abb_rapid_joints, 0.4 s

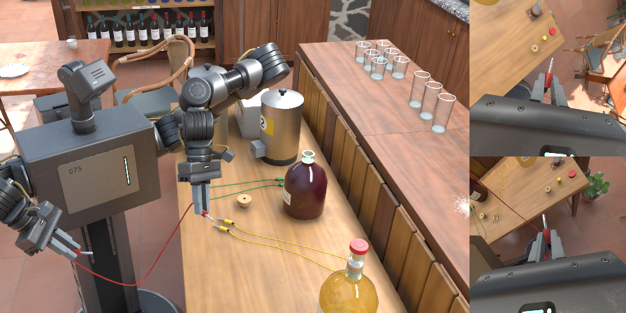R joints 116 50 -68 141 -69 22 -31, 388 -152 374, 25 54 -81, 78 -61 -16, 13. L joints 143 38 -99 137 -67 16 35, 431 166 391, 45 -22 -86, 23 -90 36, 14. Torso joints 671. Base. Camera 1270 -255 1180, -71 44 -56, 52 85 0
T_ROB_R: MoveAbsJ [116.0,50.3,-68.0,141.0,-69.0,22.3,-30.7], vmax, fine, tool0;
T_ROB_R: g_MoveTo 13.2;
T_ROB_L: MoveAbsJ [142.7,37.5,-98.5,136.8,-66.9,15.9,35.2], vmax, fine, tool0;
T_ROB_L: g_MoveTo 13.5;
Set_torso [671.1];
Set_base [0.0,0.0,0.0];

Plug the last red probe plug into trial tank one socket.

T_ROB_R: MoveAbsJ [116.2,50.3,-67.9,141.2,-69.0,22.3,-30.4], vmax, fine, tool0;
T_ROB_R: g_MoveTo 0.5;
T_ROB_L: MoveAbsJ [142.9,37.6,-98.4,137.0,-66.8,15.9,35.4], vmax, fine, tool0;
T_ROB_L: g_MoveTo 0.0;
Set_base [-107.1,-0.1,0.0];
